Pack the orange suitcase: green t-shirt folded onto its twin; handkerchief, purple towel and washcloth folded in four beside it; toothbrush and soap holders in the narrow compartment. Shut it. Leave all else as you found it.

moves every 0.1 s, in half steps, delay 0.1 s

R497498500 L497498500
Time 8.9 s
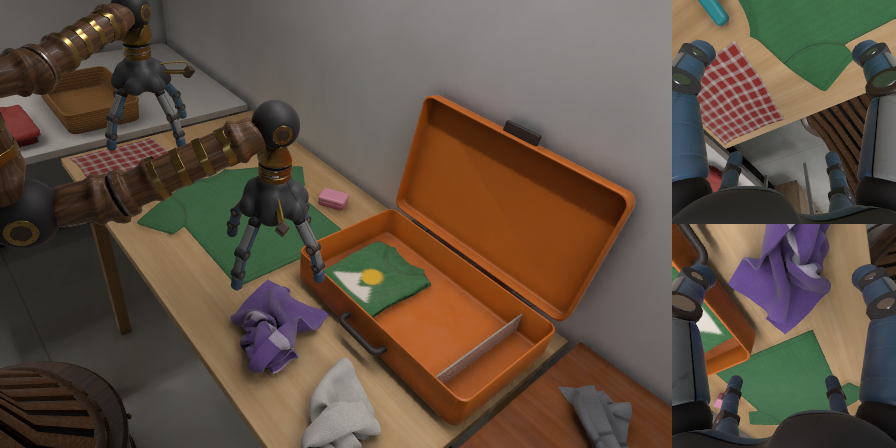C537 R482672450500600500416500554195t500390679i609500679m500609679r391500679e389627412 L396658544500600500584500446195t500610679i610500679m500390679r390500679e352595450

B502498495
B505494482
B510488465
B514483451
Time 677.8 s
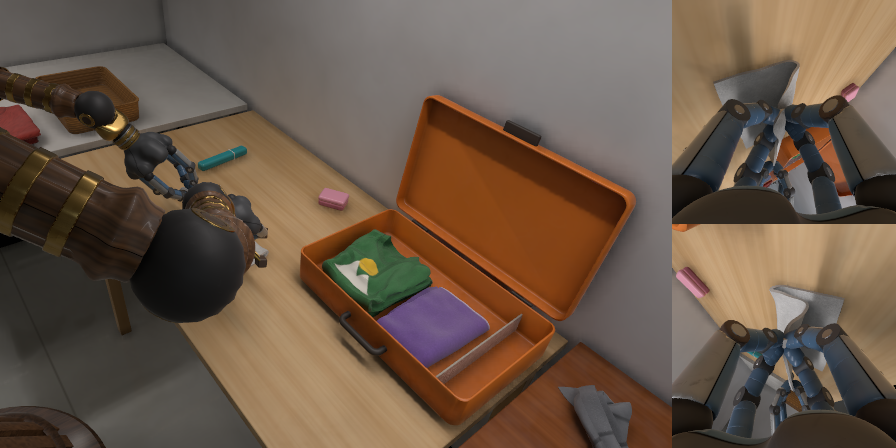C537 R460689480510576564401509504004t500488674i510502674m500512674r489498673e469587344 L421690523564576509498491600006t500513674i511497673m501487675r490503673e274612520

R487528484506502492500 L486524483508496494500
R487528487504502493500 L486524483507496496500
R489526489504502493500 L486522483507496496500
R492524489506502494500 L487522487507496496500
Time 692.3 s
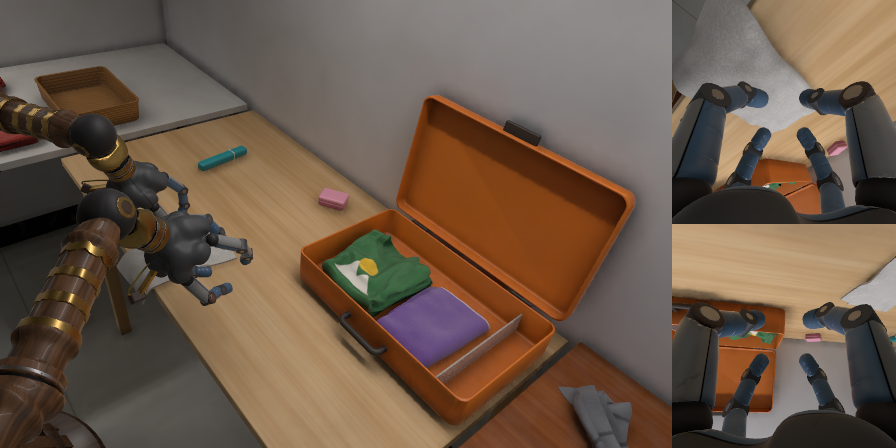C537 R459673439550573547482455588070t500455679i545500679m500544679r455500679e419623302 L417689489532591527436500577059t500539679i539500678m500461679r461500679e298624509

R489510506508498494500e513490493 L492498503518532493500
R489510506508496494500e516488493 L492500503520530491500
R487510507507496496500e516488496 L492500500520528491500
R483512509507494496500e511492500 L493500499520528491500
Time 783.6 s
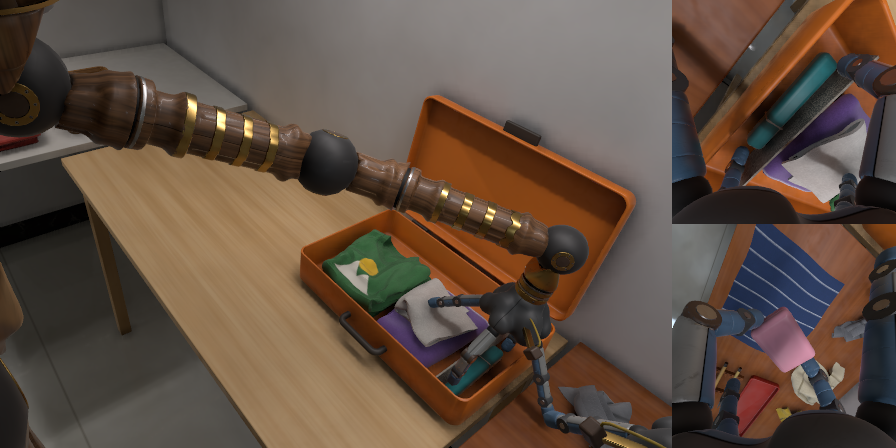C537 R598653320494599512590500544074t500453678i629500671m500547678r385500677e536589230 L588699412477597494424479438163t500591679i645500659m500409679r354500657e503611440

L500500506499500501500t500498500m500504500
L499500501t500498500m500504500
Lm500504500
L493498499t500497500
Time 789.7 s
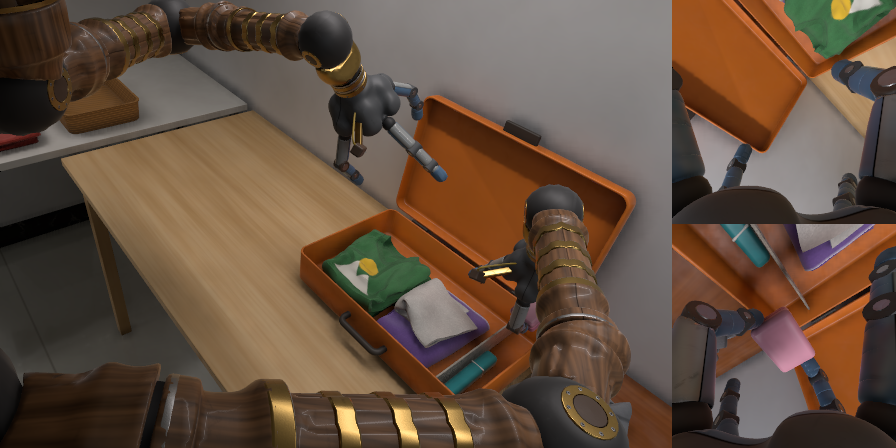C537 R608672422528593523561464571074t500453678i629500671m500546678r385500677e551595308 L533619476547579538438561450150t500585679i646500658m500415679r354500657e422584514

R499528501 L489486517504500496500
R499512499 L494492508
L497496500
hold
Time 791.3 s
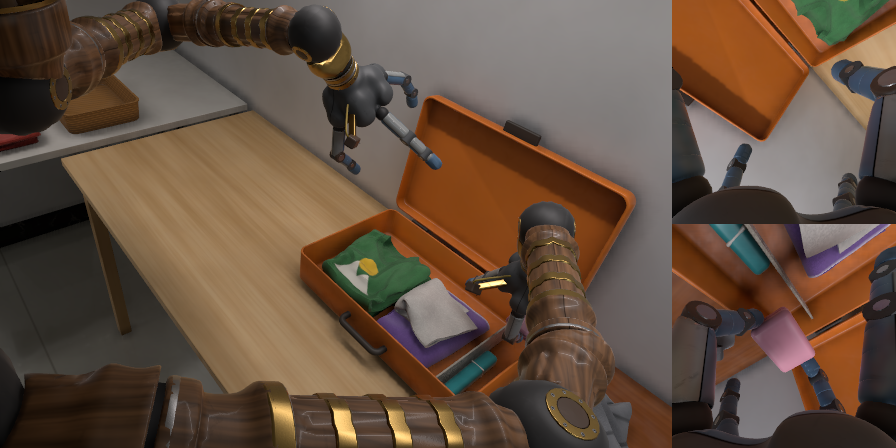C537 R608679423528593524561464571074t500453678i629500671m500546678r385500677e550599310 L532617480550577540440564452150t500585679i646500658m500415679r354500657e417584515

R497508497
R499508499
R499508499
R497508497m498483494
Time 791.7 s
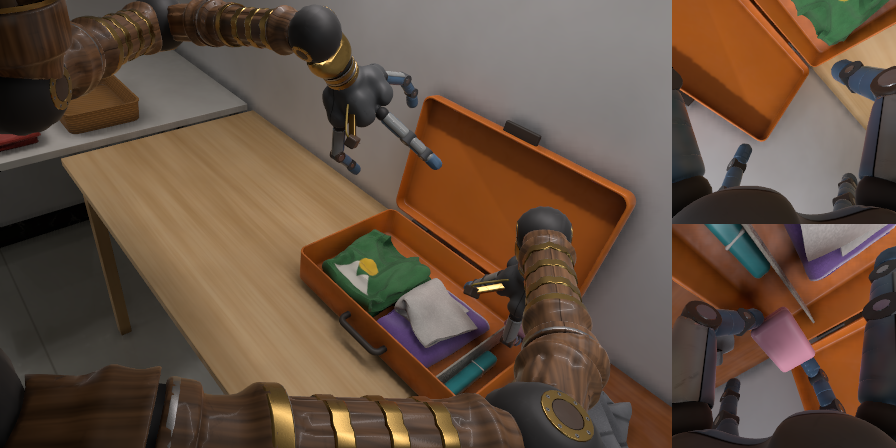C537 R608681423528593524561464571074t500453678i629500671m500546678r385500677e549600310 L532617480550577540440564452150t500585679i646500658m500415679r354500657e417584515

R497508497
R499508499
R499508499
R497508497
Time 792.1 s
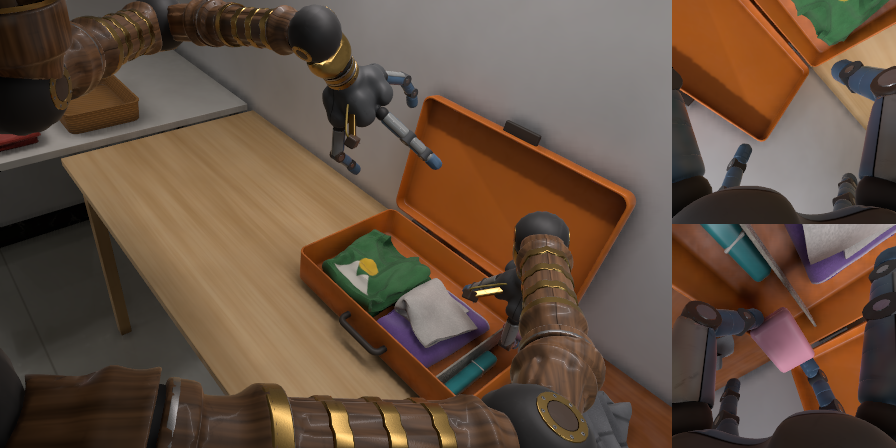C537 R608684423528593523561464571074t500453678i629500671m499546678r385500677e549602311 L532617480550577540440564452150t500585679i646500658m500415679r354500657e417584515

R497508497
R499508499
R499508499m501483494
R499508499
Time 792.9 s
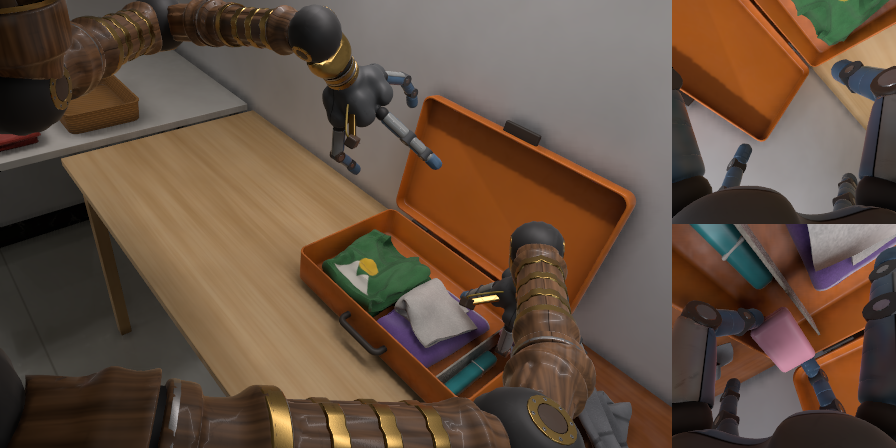C537 R608689423528593524561464571074t500453678i629500671m500546678r385500677e548604312 L532617480550577540440564452150t500585679i646500658m500415679r354500657e417584515

R499508499e496502510
R499508499e496502510
R497510497
R499508496
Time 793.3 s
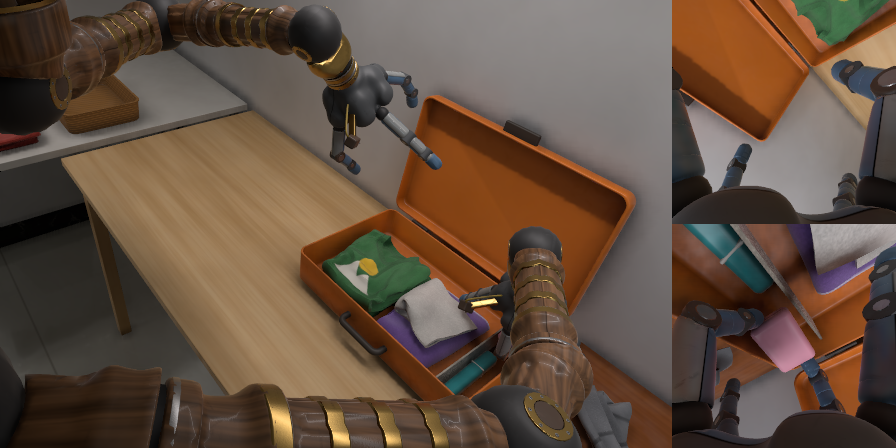C537 R608691424528593524561464571074t500453678i629500671m500546678r385500677e547605312 L532617480550577540440564452150t500585679i646500658m500415679r354500657e417584515

R499508496
R500508497
R499510499
R499508499
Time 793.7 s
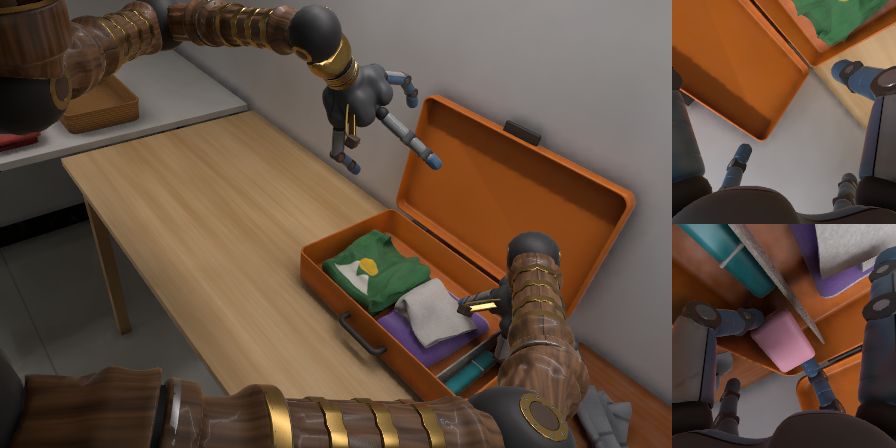C537 R608694424528593523561464571074t500453678i629500671m500546678r385500677e547606313 L532617480550577540440564452150t500585679i646500658m500415679r354500657e417584515

R497506497
R499502496
hold
hold
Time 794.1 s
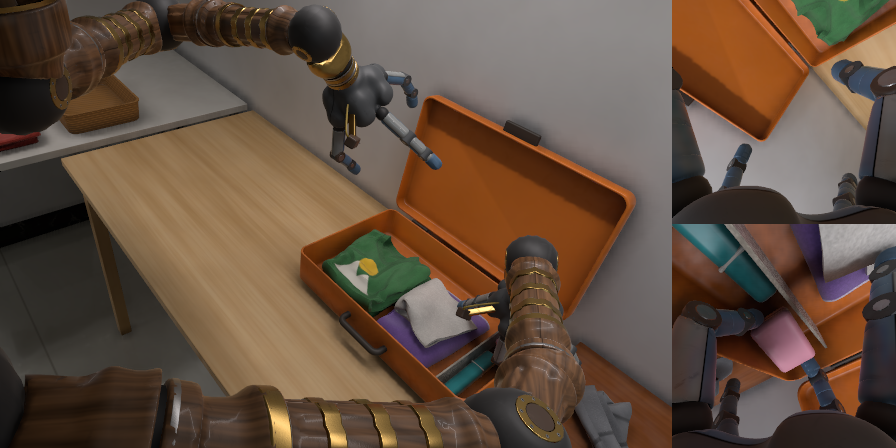C537 R608696423528593524561464571074t500453678i629500671m500546678r385500677e546607313 L532617480550577540440564452150t500585679i646500658m500415679r354500657e417584515

R499498499
Rt500508498m499487496
R499500499t500503499m500496499
Rt500499500m500501500
R497500497t500499500
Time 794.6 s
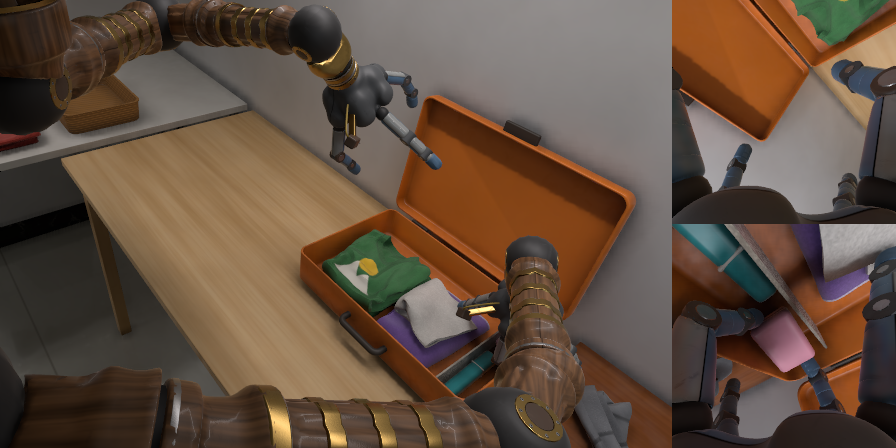C537 R608696424528593524561464571075t500452679i629500671m500547678r385500677e546607313 L532617480550577540440564452150t500585679i646500658m500415679r354500657e417584515

Rt500499500m500502500
Rt500498500m500502500
Rt500497500i504500497m500504500r493500497
Rt500497500i507500495m500504500r482500490
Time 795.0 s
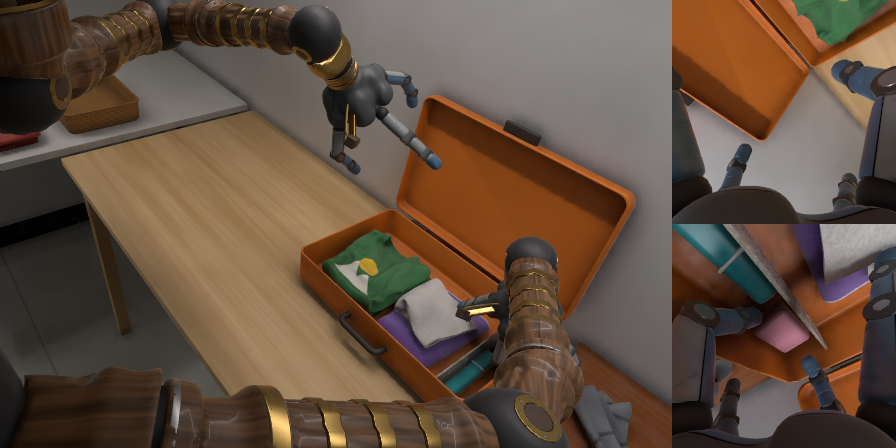C537 R608696424528593524561464571079t500450679i629500671m500549678r385500677e546608313 L532617480550577540440564452150t500585679i646500658m500415679r354500657e417584515

Rr480500488
R499496499t500499500i512500490r481500488
R497486497i509500492r487500491
R499472496i507500495r491500493
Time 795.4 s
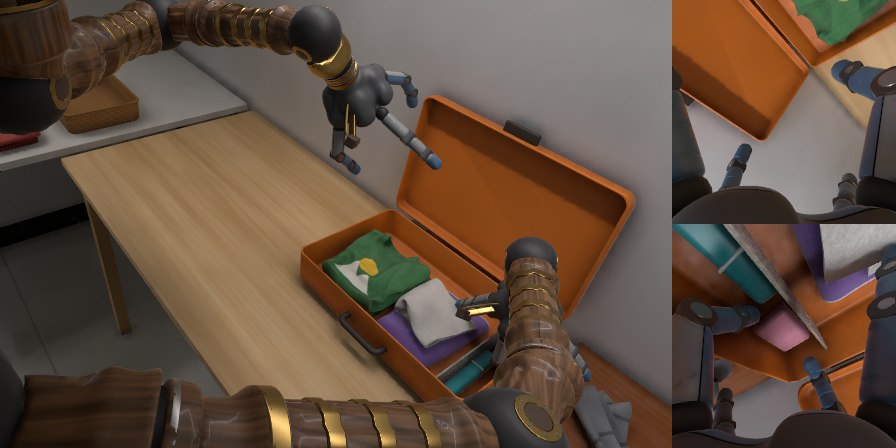C537 R608696424528593524561464571086t500447679i635500667m500552678r364500665e546607313 L532617480550577540440564452150t500585679i646500658m500415679r354500657e417584515

R499460496r496500496
R494452494i505500496r496500496
R489442492i507500494e511472489
R484432487e514464483
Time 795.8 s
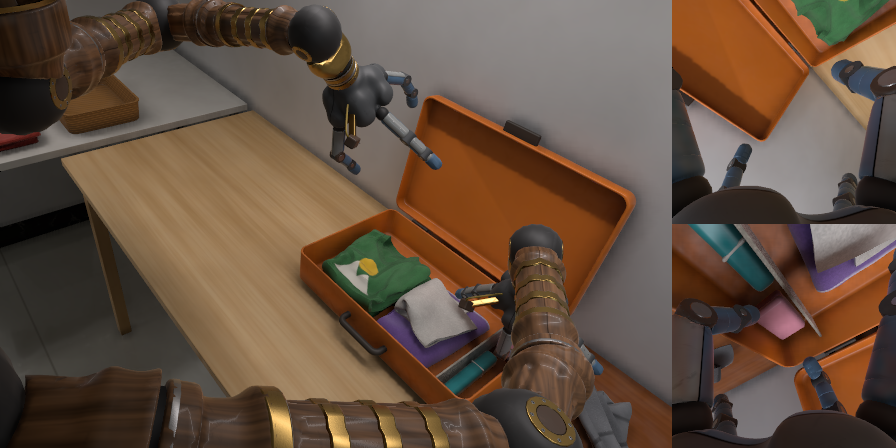C537 R608688423528593524560464571086t500447679i641500662m500553678r358500661e548604311 L532617480550577540440564452150t500585679i646500658m500415679r354500657e417584515

R482428482i503500497e514466480
R475432477499498501500t500498500m500502500e511470475
R467440468496494504500e511472472
R460446460493492504500t500497500m500503500
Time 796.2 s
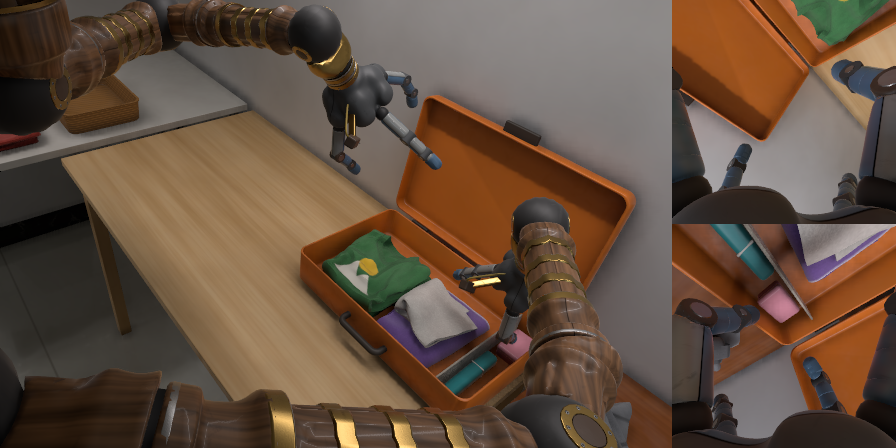C537 R603673420528593524560464571087t500447679i645500658m500553678r358500661e551597304 L532617480550577540440564452150t500585679i646500658m500415679r354500657e417584515

R456452453492492506500t500497500m500504500
R450454448492492506500t500497500
R446458443492492506500t500496500m500505500e506476458
R443462441492492506500m500503500e504474453
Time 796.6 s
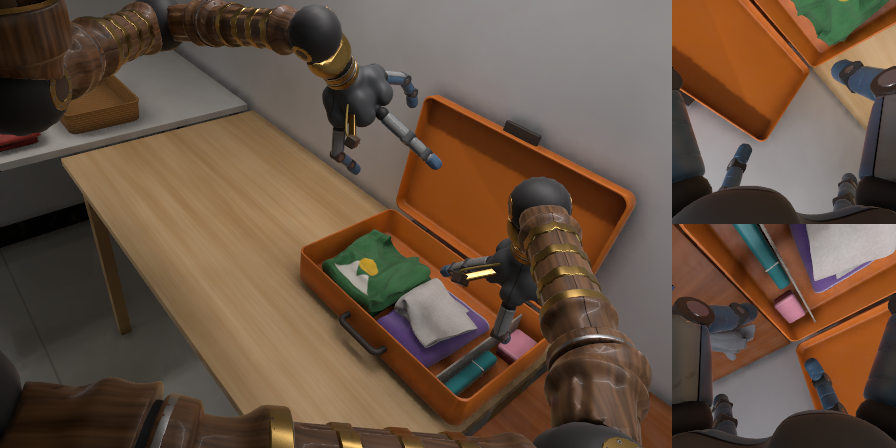C537 R594662410525595520556469576094t500443679i646500658m500557679r358500661e553591294 L532617480550577540440564452150t500585679i646500658m500415679r354500657e417584515

R443466441492492506500t500495500m500505500e503478458
R443470441490492507500t500497500m500503500e501484462
R445470442492492506500t500495500m500506500e500484460
R446472443494492506500t500497500m500503500e499484459
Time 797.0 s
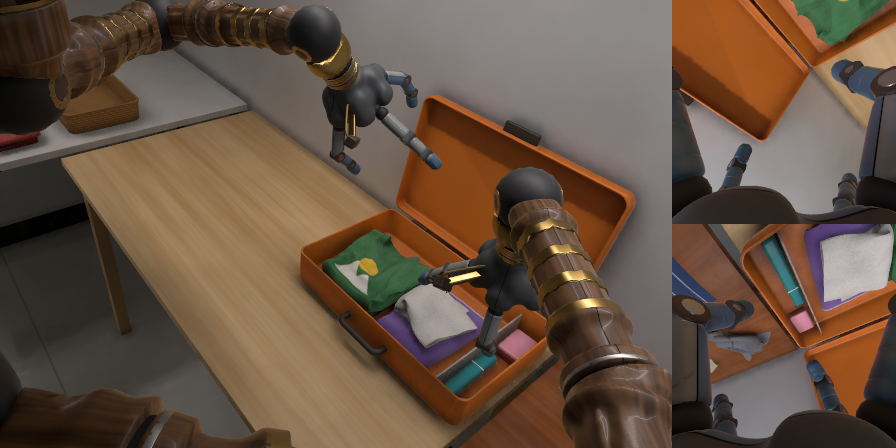C537 R581655397521596516552475581104t500438679i646500658m500562678r358500661e554586282 L532617480550577540440564452150t500585679i646500658m500415679r354500657e417584515

R445474445494492506500t500494500m500506500
R445476445494490506500t500497500m500503500
R445476442493490504500t500494500m500506500
R445476442493490504500t500498500m500503500e494484460
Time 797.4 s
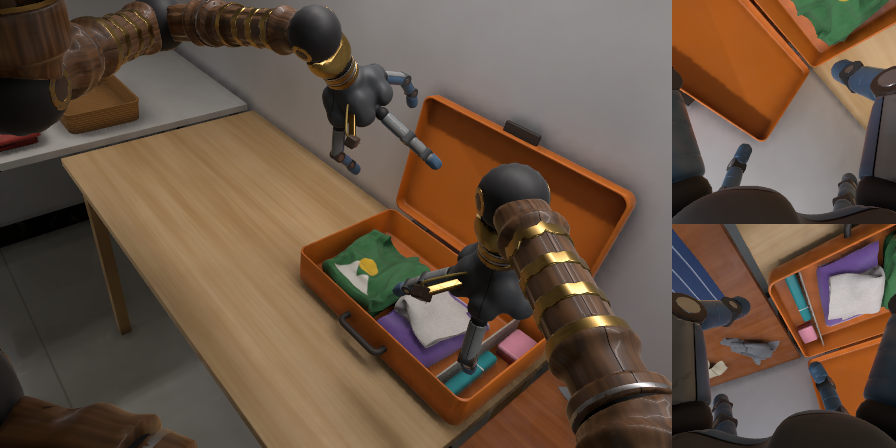C537 R569649386517598514547479586114t500433679i646500658m500567678r358500661e553583271 L532617480550577540440564452150t500585679i646500658m500415679r354500657e417584515

R443478443494490506500t500494500m500506500e493484459
R443480443496492504500t500498500m500503500e491486458
R445484445496492504500t500494500m500507500
R450486448496492504500t500498500m500502500
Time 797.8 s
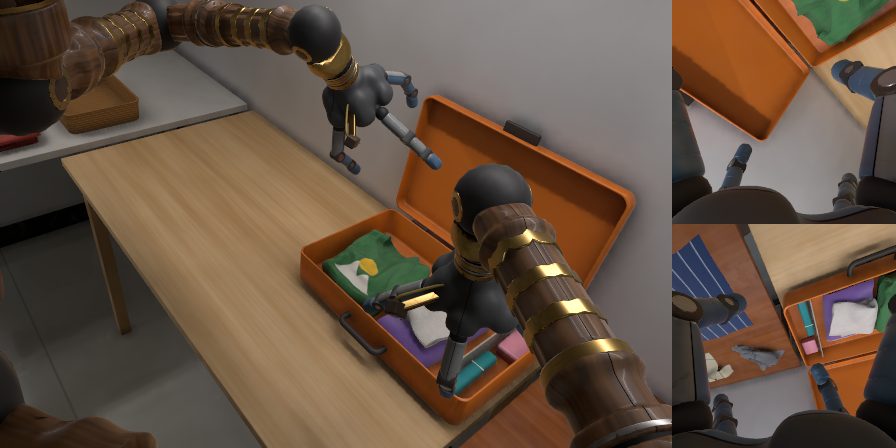C537 R556644373515598512542483589125t500428679i646500658m500572679r358500661e551579261 L532617480550577540440564452150t500585679i646500658m500415679r354500657e417584515

R456488453496492504500t500493500m500506500
R462492462494494503500t500498500m500502500
R470496470494496503500t500493500m500507500
R477496477
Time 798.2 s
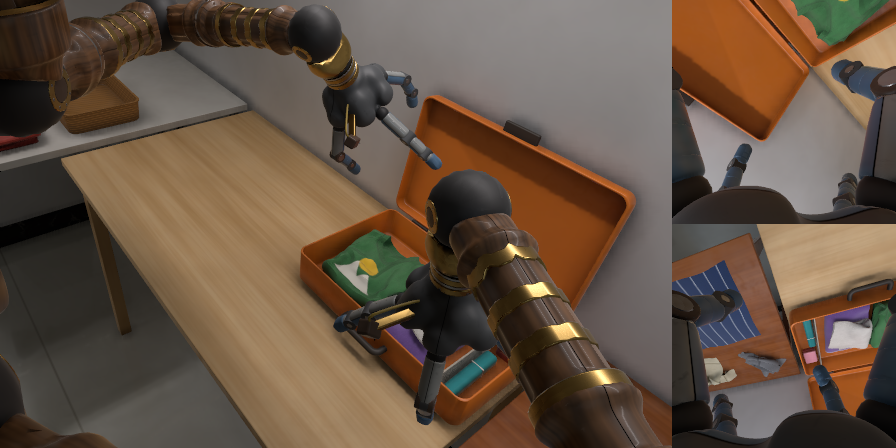C537 R546642363512599510537486592135t500422679i646500658m500577679r358500661e548578253 L532617479550577540440564452150t500585679i646500658m500415679r354500657e417584515

R487498487499498501500t500496500
hold
hold
R499498499
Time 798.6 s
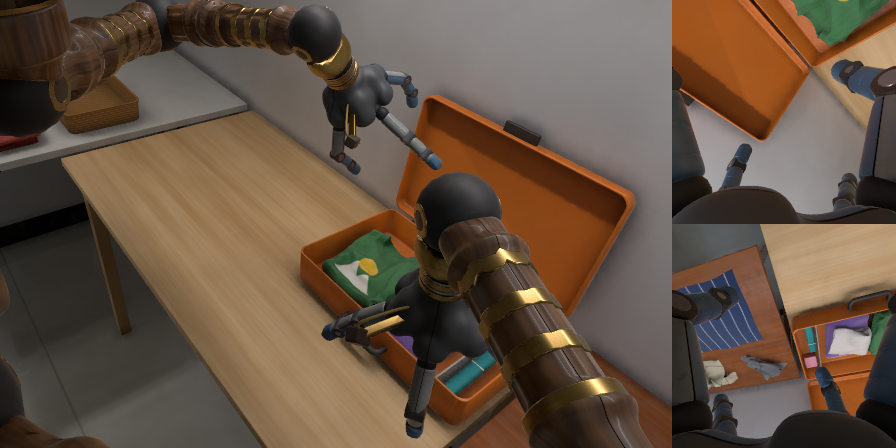C537 R544642360511599509535488593144t500418679i646500658m500582679r358500661e548578251 L532617480550577540440564452150t500585679i646500658m500415679r354500657e417584515

Rr497500497
Rt500496501i495500504m500505501r502500501
Rt500491502i484500512m500514502r513500509
Rt500478501i472500517m500520501r523500513
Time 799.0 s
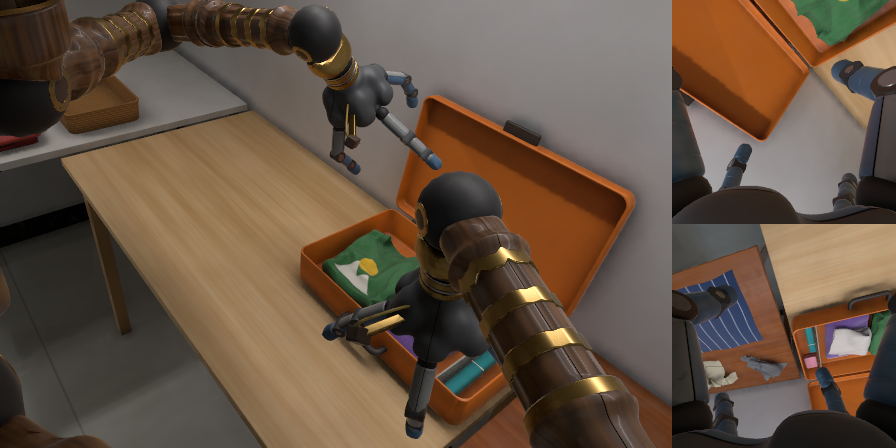C537 R544642361511599508535488593150t500415679i643500660m500585679r362500664e548578251 L532617480550577540440564452150t500585679i646500658m500415679r354500657e417584515

Rt500479499i470500516m500521499r519500510
Rt500485498i479500510m500514498r513500505
Rt500493499m500508499r509500503
hold
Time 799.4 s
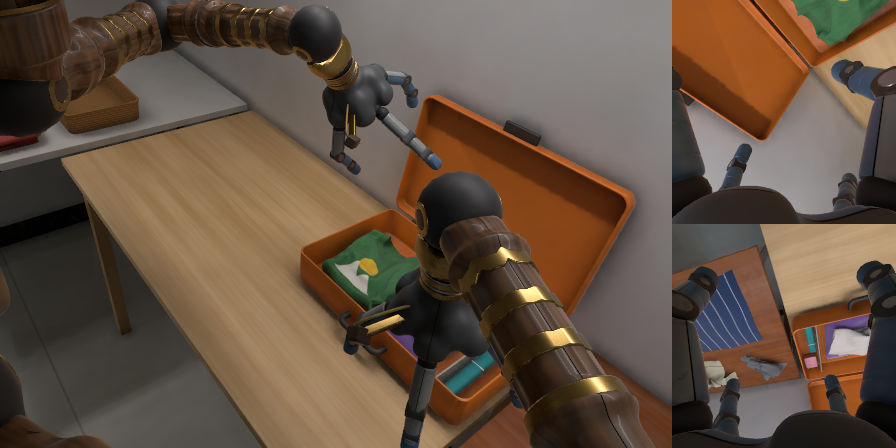C537 R544642361511599508535488593195t500392679i612500678m500608679r385500677e548578251 L532617480550577540440564452150t500585679i646500658m500415679r354500657e417584515

hold
R500494503500498500500t500506500i496500501m500497500r505500501 L493498501501504501500
R500490508501494499500t500512500i490500501m500491500r509500500 L486498509503508503500
R500486514501492496500i487500501m500488500r512500500 L480500514503512506500
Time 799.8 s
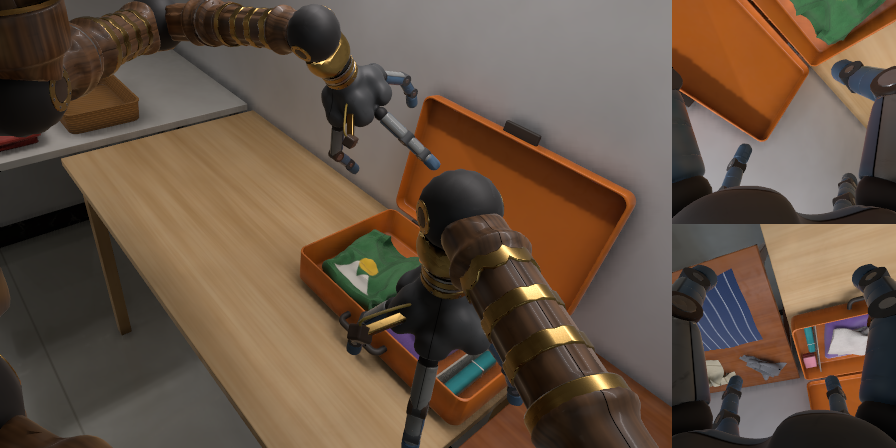C537 R544641361511599509534488593194t500394679i608500679m500608679r392500679e548578252 L531617480550577540439564453150t500585679i646500658m500415679r354500657e416584515

R500482517500490494500t500508500i489500500m500489500r510500500 L477500517503516508500
R501478521500486494500t500506499i490500499m500489499r511500499e509476523 L472502520504520510500
R504474524500484494500i490500499m500489499r511500499 L466502525506522511500
R506472528499482493500t500505500i489500500m500489500r511500500 L465502527507526513500e443482500
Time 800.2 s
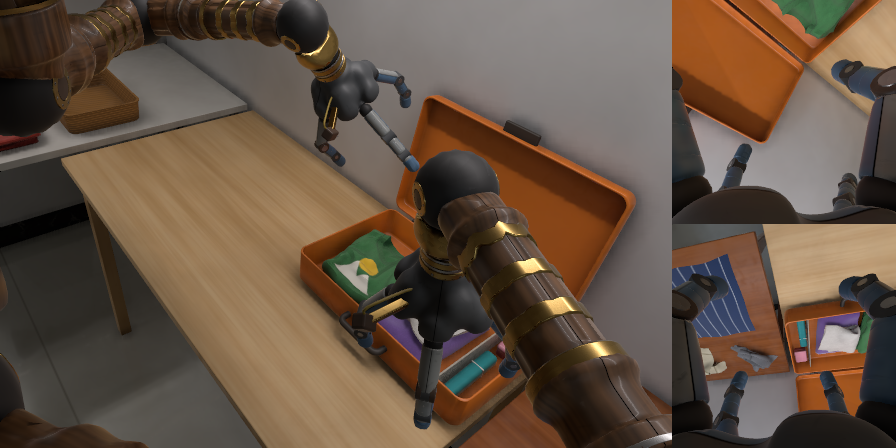C537 R545637366514598510525487596167t500406679i592500679m500592679r407500679e549574255 L526618485550579535429561465150t500585679i646500658m500415679r354500657e407583516

R506472531500482492500t500507500i488500500m500487500r512500500 L465504527507528513500e442478499
R507472533501482493500t500508500i488500500m500487500r513500500 L462504527507526513500
R506472531501482493500t500508500i488500500m500488500r512500500 L462504527506526514500
R507472530500482492500t500509500i488500500m500488500r512500500 L463504525507528516500
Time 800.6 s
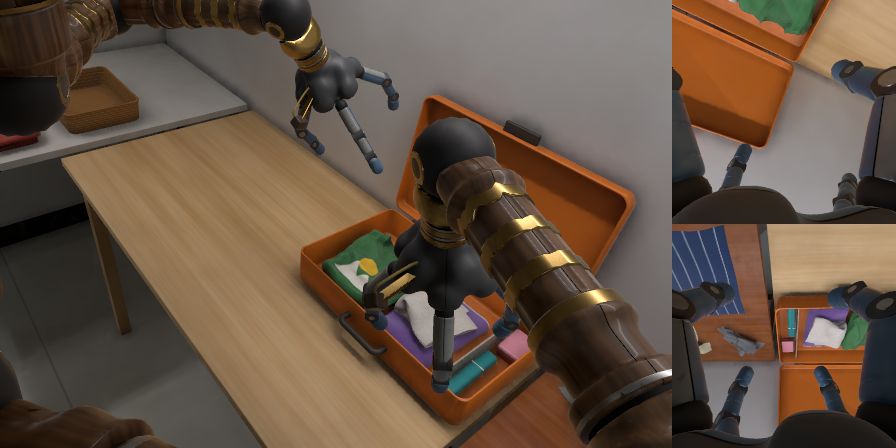C537 R547631374518598512510486599144t500414679i578500679m500577679r422500679e551570262 L518619491548582530418554484150t500585679i646500658m500415679r354500657e393579516

R509474531500482492500t500509500i488500500m500488500r512500500 L465504524507526516500
R507474533500482492500t500509500i488500500m500488500r512500500 L465504524507526513500
R507476533501480493500t500509500i488500500m500488500r512500500 L465506521507526513500
R507476533501480493500t500510500i488500500m500488500r512500500 L465506521507528513500e466478492
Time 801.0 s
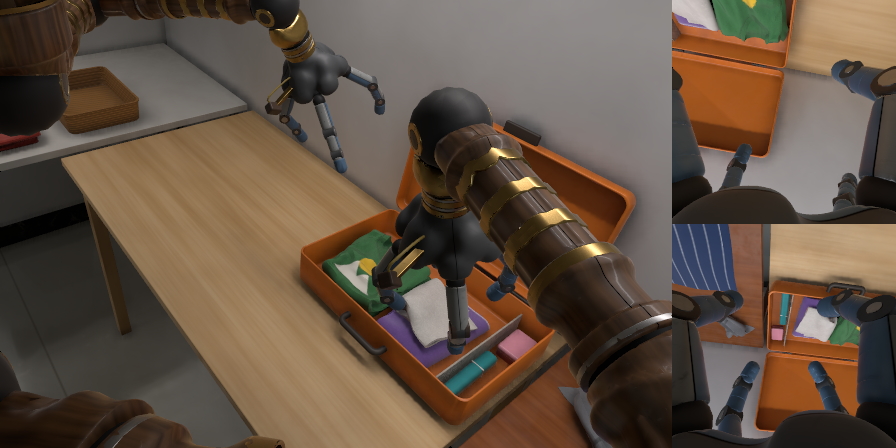C537 R549625381522597514495487599118t500425679i564500679m500563679r436500679e553565269 L510621497545586525411545506150t500585679i646500658m500415679r354500657e382575514

R509476531500482492500t500512500i488500500m500488500r512500500 L466504520507528513500e462484493
R509478531500482492500t500512500i488500500m500488500r512500500 L463504520506528508500e458498489
R509478534500482492500t500512500i488500500m500488500r512500500 L465506518504530504500e449508486
R509478534501482490500t500512500i488500500m500488500r512500500e501486527 L465506518506530503500e453508482
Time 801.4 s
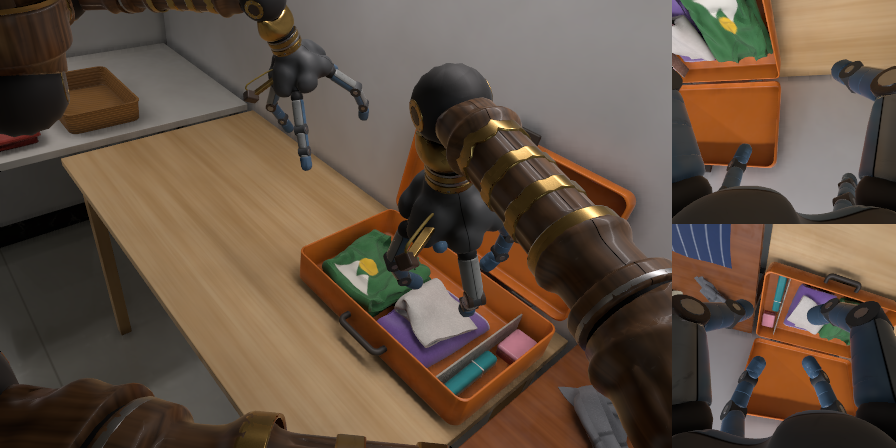C537 R551620390525595517479488597089t500440679i550500679m500549679r451500679e554562275 L502623502543588519412537528150t500585679i646500658m500415679r354500657e372573512

R510480533503482492500t500512500i487500500m500488500r512500500e501484524 L465508518506530503500e459510484
R510480533501482493500t500512500i489500500m500490500r511500500 L466508517506530503500e460510483
R510484533500482492500t500512500i494500500m500495500r505500500 L467510516506530503500e465510484
R510482535500482492500t500512500i496500500m500496500r504500500 L467508516506530503500
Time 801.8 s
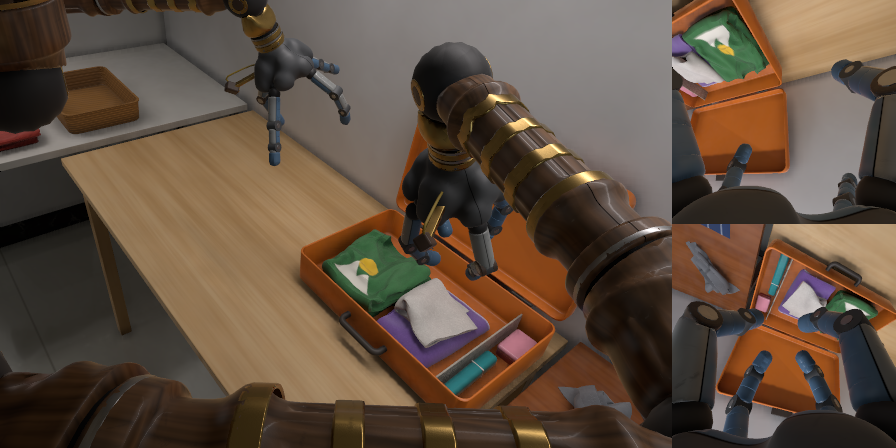C537 R554616398528594521465490593061t500455679i536500679m500536679r464500679e554558280 L495625507545588513420533550150t500585679i646500658m500415679r354500657e361575508

R510484535500482492500t500501499i497500499m500497499r503500499 L466508517506530503500
R510482535500482489500t500503498i491500497m500491497r510500497 L466506517506530503500
R509484534497484489500t500504500i499500500m500499500r501500500 L467508516506530503500
R509484534497484489500t500505500i496500499m500496499r504500499 L469510514506530503500
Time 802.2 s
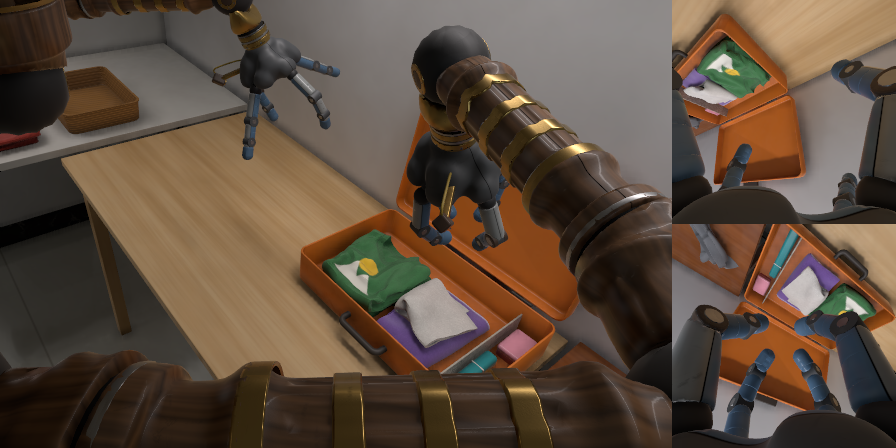C537 R557612407531592524452494587048t500462678i530500678m500530677r470500678e554557287 L488627511545589506434529569150t500585679i646500658m500415679r354500657e353577504

R510484535497484489500t500507498i491500496m500492496r508500496 L470510513506530503500
R510484535497484489500t500501501i503500501m500503501r497500501 L470510510506528503500e492524492
R510484538497484489500t500500501 L472508509506526503500e499568490
R510484538497482489500 L476506507506522503500e511586492
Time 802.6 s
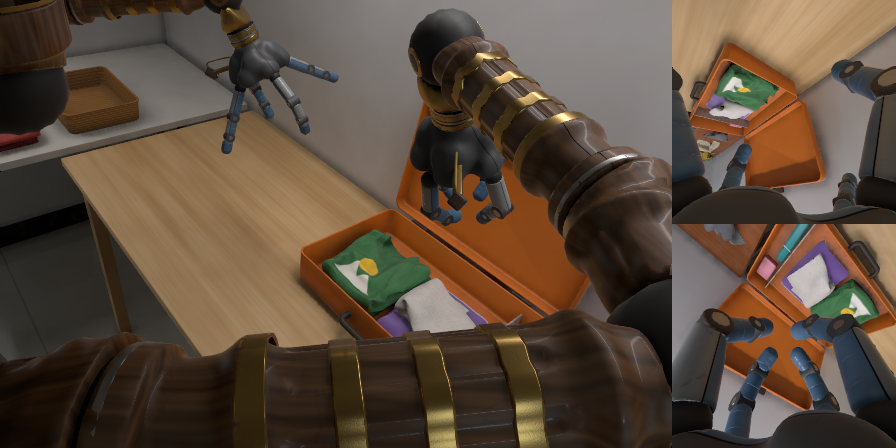C537 R559609415536590525441501581041t500468678i527500677m500528677r472500677e554554294 L481630514544590499452525584150t500585679i646500658m500415679r354500657e348581501

R510484538500482489500 L480508506503518503500e517570494
R510484538500484489500 L486506503503514503500e514546497
R510486535497484489500 L490502501503510503500e514530500
R510486538497484489500
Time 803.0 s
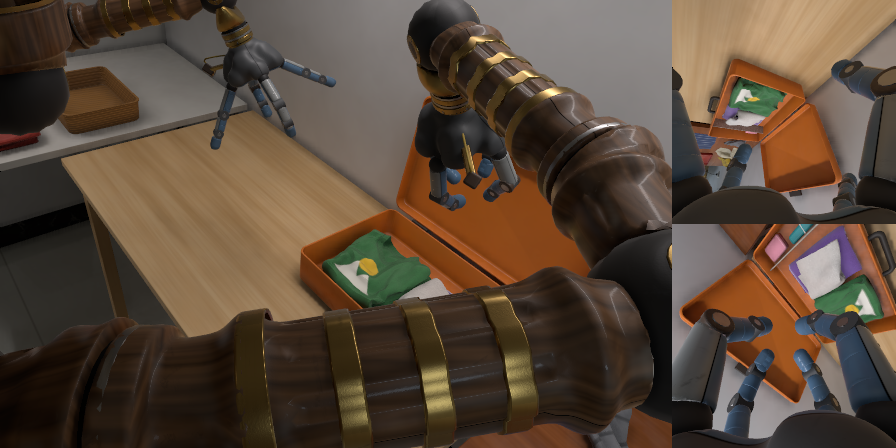C537 R562606425539588528431508572046t500467679i532500679m500533679r467500679e553551301 L477632515543590496463522590150t500585679i646500658m500415679r354500657e349596499

R511486540497484489500 L497498497
R513488538497484489500e493490533 L497498497500500500500
R514490537499484487500e493490530
R513490538500482489500
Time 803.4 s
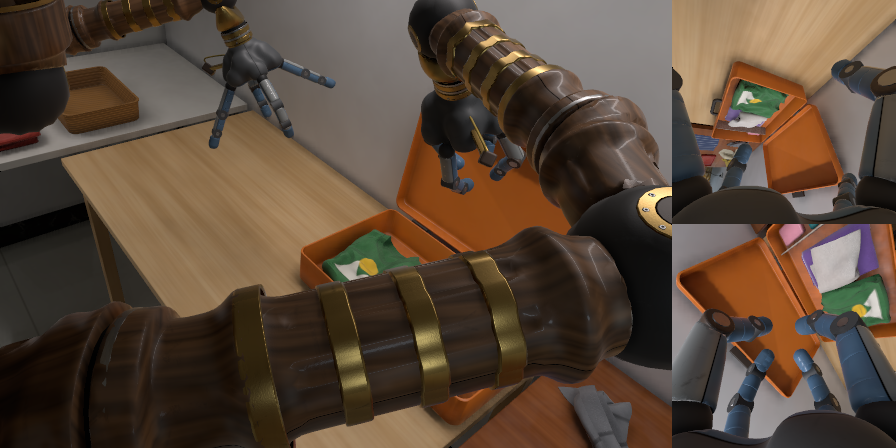C537 R565604434543585531423516562046t500467679i532500679m500533679r467500679e551549309 L477632516542591495464522591150t500585679i646500658m500415679r354500657e349598498

R516490538497482489500
R518492538497484489500
R518494538497484489500 L500498497
R521494538500482489500
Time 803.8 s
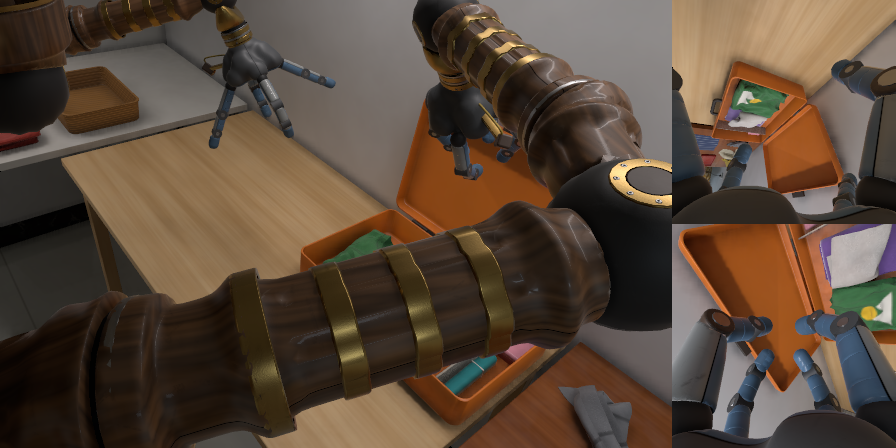C537 R570602444545582534417524551046t500467679i533500679m500533679r467500679e550548315 L477632516542591495464521591150t500585679i646500658m500415679r354500657e349598498

R521494538500484489500
R524498538499488490500e490502535
R525500540497490492500
R527498541497490492500
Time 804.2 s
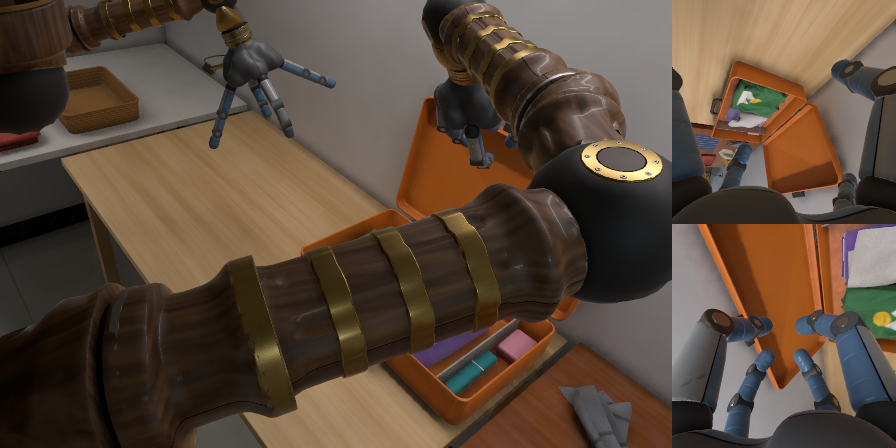C537 R576602453547580537414532541046t500467679i533500679m500533679r467500679e548548321 L477632516542591495464521591150t500585679i646500658m500415679r354500657e349598498

R527500541497490492500
R530502541497490492500
R531504542499492493500
R531504542499492493500
